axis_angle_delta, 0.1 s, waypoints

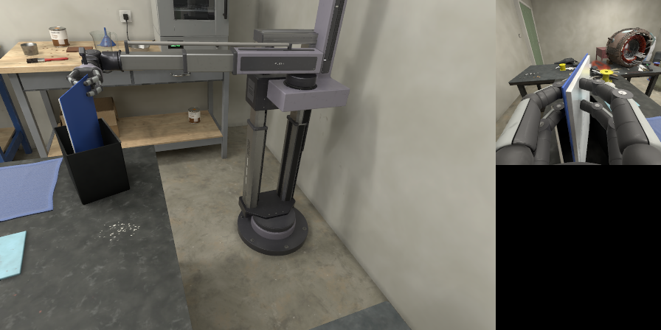R 197 -900 1117, 99 -8 -8, -9 -100 -1, 2, tips 19 -11 146, 18 7 144, -18 8 144, -18 -10 146. Camera 1253 -744 1489, -76 32 -56, 35 94 7

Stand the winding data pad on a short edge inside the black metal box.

position: 0.0 0.1 -1.4; rotation: -0.16 -0.99 0.00 1.3; gripper: 0.0; thumb: 0.0 2.1 -1.1; index: 0.0 -3.1 -2.2; middle: 0.0 -2.7 -1.6; ring: 0.0 3.5 -2.1
